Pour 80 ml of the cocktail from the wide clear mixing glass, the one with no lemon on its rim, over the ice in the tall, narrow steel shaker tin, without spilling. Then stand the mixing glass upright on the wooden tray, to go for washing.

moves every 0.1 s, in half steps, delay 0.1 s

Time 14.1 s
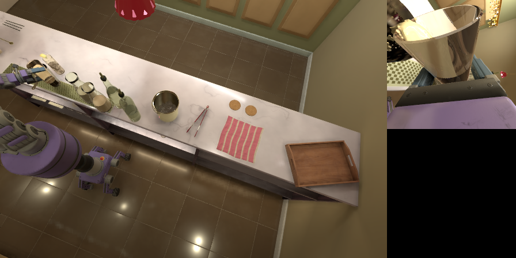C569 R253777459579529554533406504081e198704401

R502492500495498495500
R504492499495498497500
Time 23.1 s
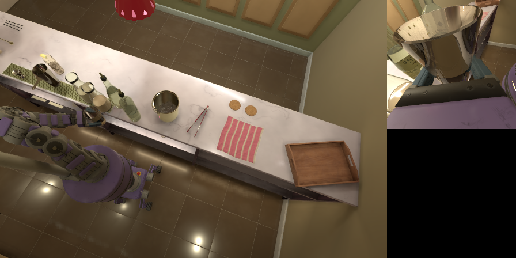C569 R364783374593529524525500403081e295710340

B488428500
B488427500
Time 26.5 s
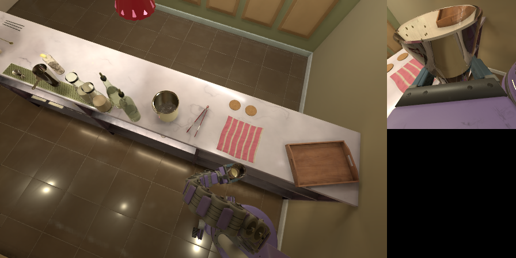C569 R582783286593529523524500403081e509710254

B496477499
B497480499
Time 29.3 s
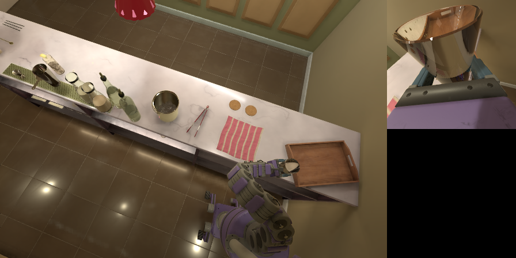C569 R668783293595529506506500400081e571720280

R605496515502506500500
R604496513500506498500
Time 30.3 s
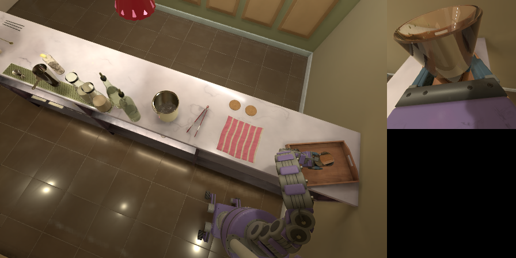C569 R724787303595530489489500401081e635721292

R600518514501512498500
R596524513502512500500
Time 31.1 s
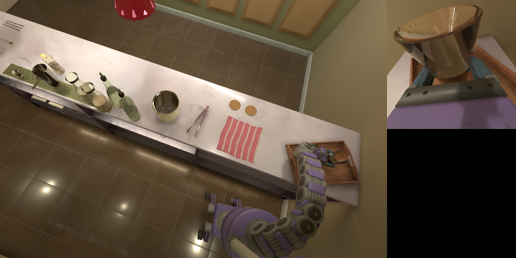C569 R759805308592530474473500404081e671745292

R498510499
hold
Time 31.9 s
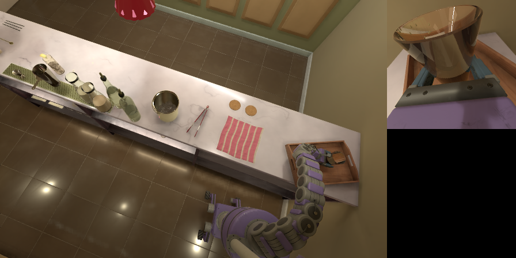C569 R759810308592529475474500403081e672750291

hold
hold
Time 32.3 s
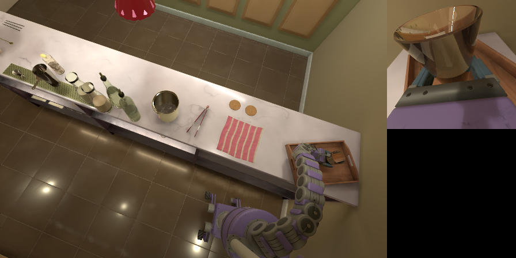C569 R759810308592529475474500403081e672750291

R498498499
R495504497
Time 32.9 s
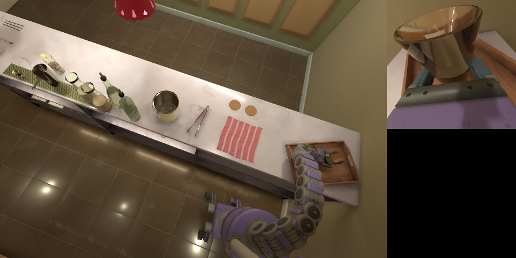C569 R759812309592529475474500404081e672752291

R496504499
R498504499
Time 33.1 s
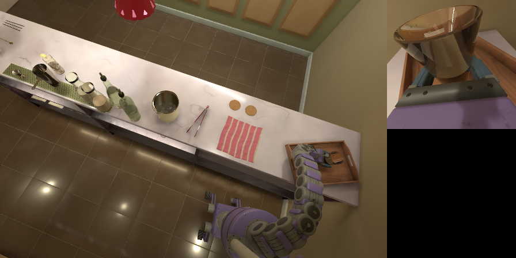C569 R759814309592529475474500403081e672754291

R498504499
R498504499
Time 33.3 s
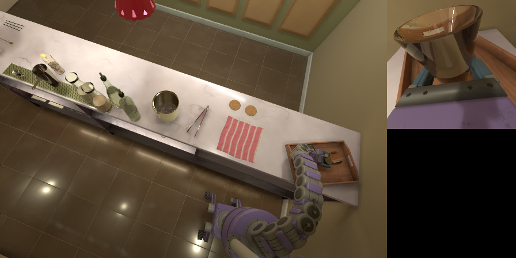C569 R759815309592529475474500404081e672755291

R498494499
R496494499
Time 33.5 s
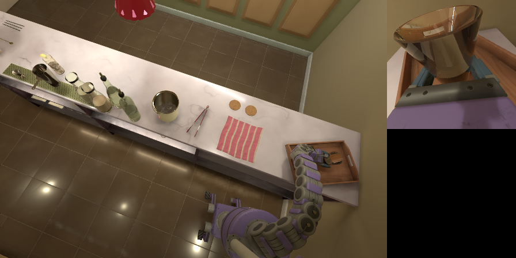C569 R759815309592529475474500403081e672756291

hold
hold
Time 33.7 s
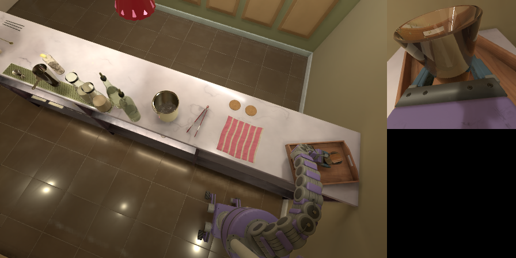C569 R759815309592529475474500403081e672755291

hold
hold
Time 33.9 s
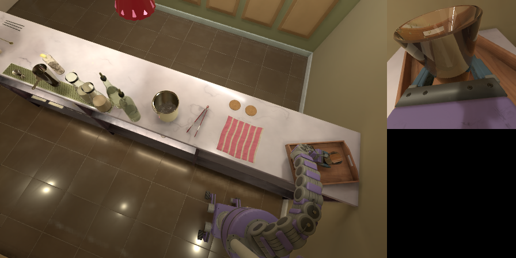C569 R759815309592529475474500403081e672755291

R498496499500500500514
hold
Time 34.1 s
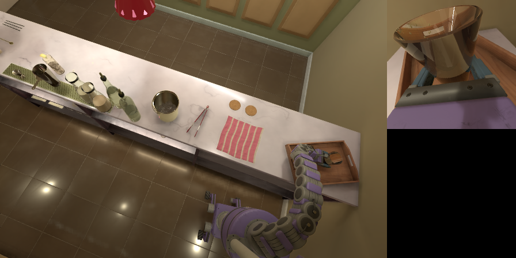C569 R759815309592529475474500403081e672755291

hold
hold
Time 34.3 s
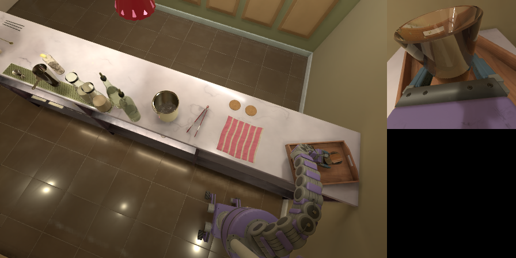C569 R759815309592529475474500403094e672755291

R496496499
R490494500
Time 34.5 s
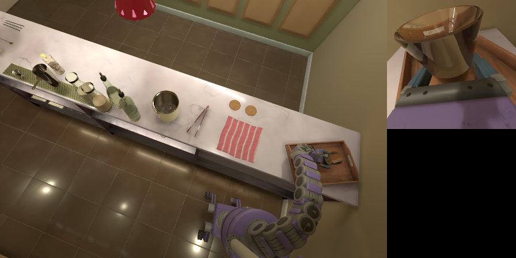C569 R759815309592529475474500403094e672755291

R480490503
R465484507
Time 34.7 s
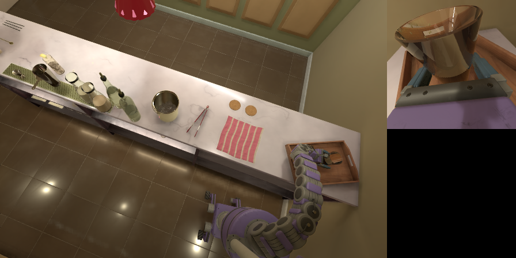C569 R758815309592529475474500403094e671754292

R451476510
R441470513500502500500
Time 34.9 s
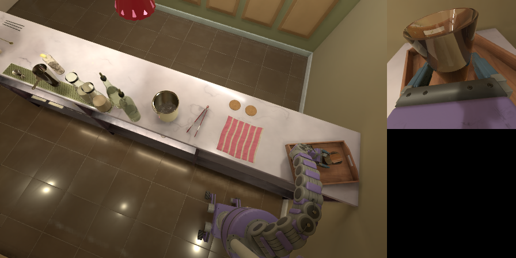C569 R755814310592529475474500403094e669753292

R434464515
R434454517
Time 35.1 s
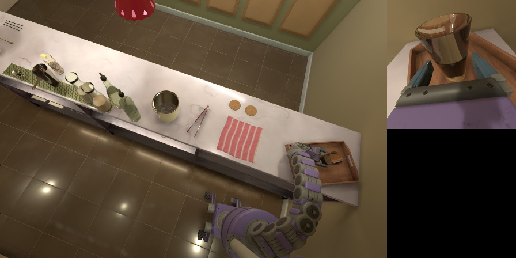C569 R749811311592529475474500403094e664749294

R438452516
R445456512
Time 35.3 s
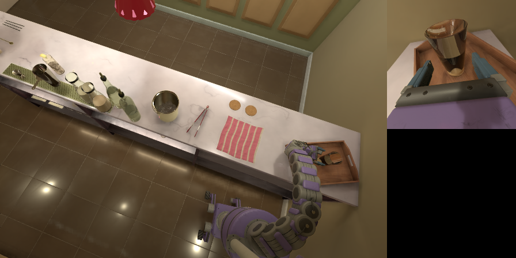C569 R740805314592529475474500404094e655741298

R457456511
R470468505
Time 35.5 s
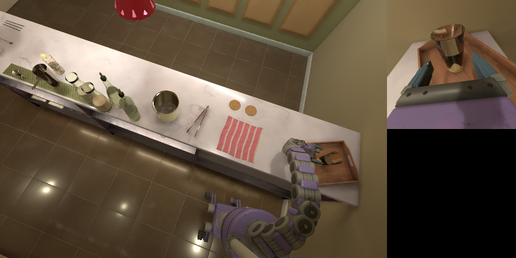C569 R735800315592529475474500404094e651737299

R482480502
R492488500500500500500
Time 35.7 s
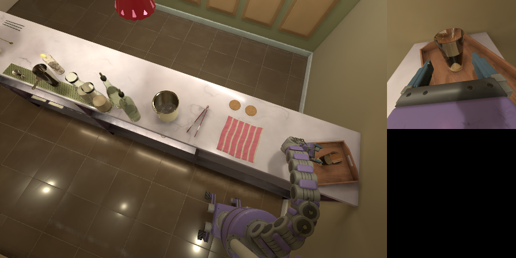C569 R733798316592529475473500404094e650736299

hold
hold
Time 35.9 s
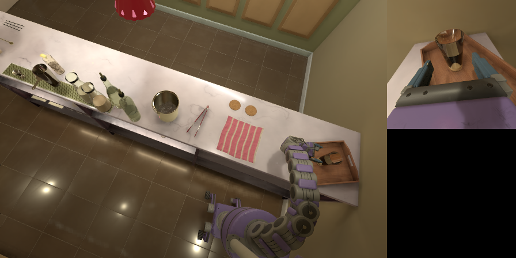C569 R732797316592529475474500404094e649735299

hold
hold
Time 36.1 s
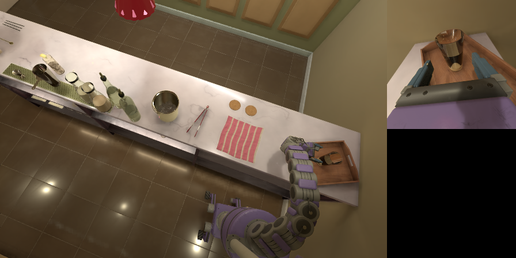C569 R732797316592529475474500404094e649735299

hold
R500496498
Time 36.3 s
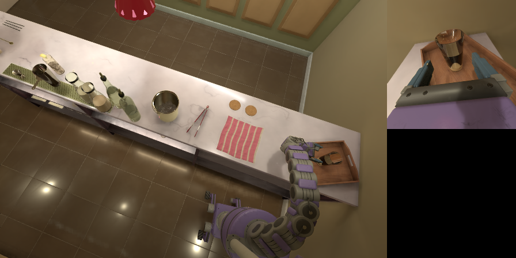C569 R732797316592529475473500404094e649735299

hold
hold
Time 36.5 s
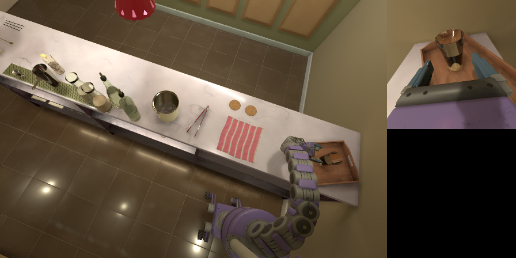C569 R732797316592529475473500404094e649735299

hold
hold
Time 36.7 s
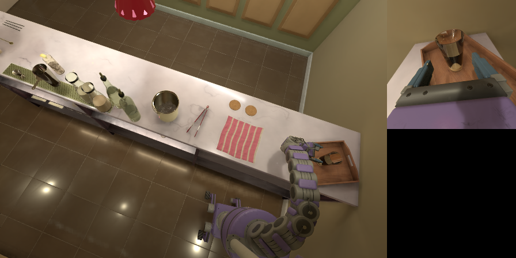C569 R732797316592529475473500404094e649735299

hold
hold
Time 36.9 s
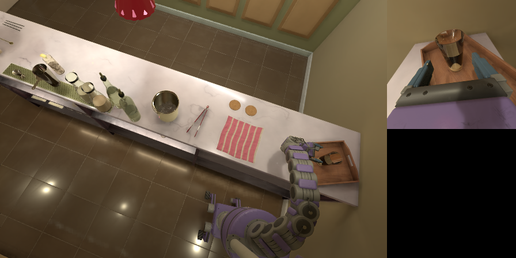C569 R732797316592529475473500404094e649735299

hold
hold
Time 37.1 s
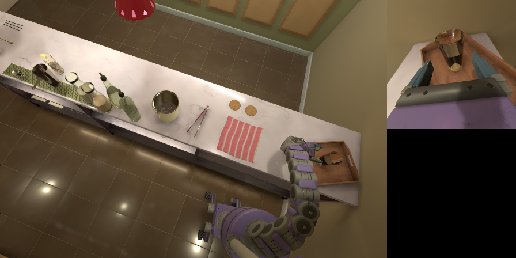C569 R732797316592529475473500404094e649735299

hold
hold
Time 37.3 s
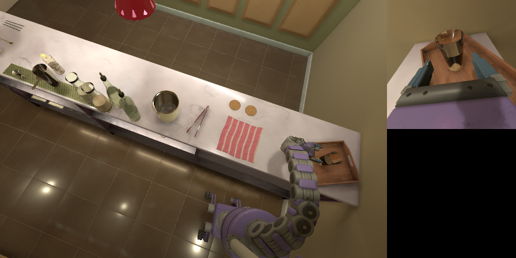C569 R732797316592529475473500404094e649735299

hold
hold
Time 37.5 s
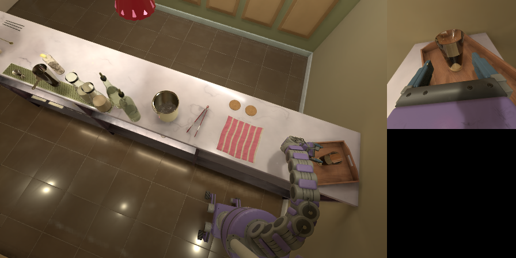C569 R732797316592529475473500404094e649735299

hold
hold
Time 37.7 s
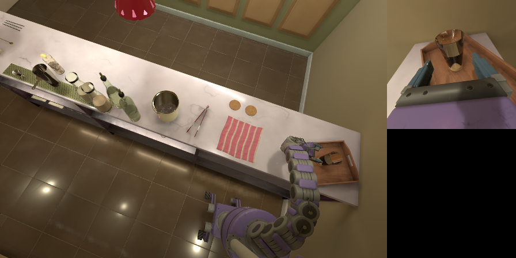C569 R732797316592529475473500404094e649735299

hold
hold
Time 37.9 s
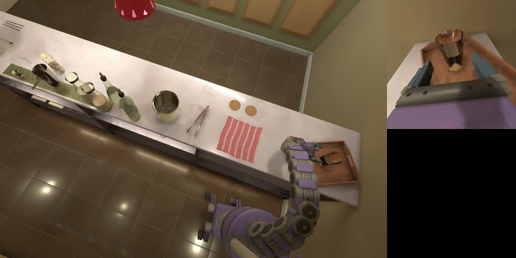C569 R732797316592529475473500404094e649735299

done
